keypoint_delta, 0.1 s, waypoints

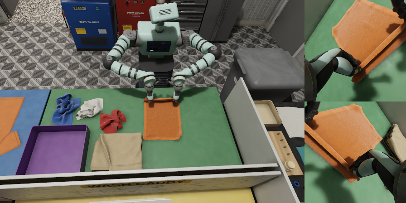R 39 1092 801, -2 92 39, 6 39 -92, 0, tips 13 38 102, 17 43 104, 3 47 105. L 214 1093 812, -2 92 39, -6 -39 92, 0, tips 14 -35 103, 17 -47 105, 4 -45 104. Base. Camera 1953, 4 81 58, 100 -5 0

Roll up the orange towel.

R501514476498491517498493519t502513494i500492496m501494497 L501514476498491517498493519t501485493i500513495m500504498 B499499500
